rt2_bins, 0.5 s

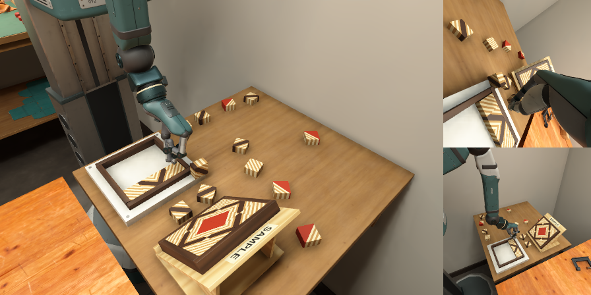R 485 -91 92, 5 -30 -95, 98 18 0, 0, tips 15 39 125, 17 51 126, 6 44 74. Base. Camera 913 -381 575, -51 54 -67, 73 68 0

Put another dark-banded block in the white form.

0 134 138 128 146 127 112 255 128 121 128 128 133 128 128 128 126 128 128 128
